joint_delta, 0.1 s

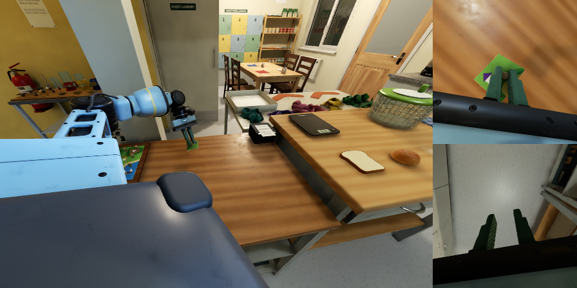R joints 126 76 -76 123 -76 107 -131, 384 -365 241, 0 0 -100, 0 100 0, 30. L joints 96 90 -79 72 122 -88 72, 380 603 92, 3 -50 -87, -100 -5 -1, 12. Torso joints 398. Base. Head 56 38. Camera 166 71 515, 45 65 -61, 83 -56 0

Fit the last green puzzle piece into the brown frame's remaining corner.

R500499500499499500500500 L481551491535536562570489 B500500500 E500500
